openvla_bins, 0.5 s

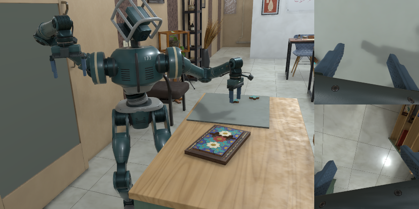R -370 -130 1148, 5 94 32, 99 -8 8, 110. L 454 -33 1570, 7 95 31, -69 27 -67, 74. Base. Camera 1384, -5 -94 -32

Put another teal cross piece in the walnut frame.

128 128 128 128 128 128 255 151 104 213 130 140 133 172 128 128 128
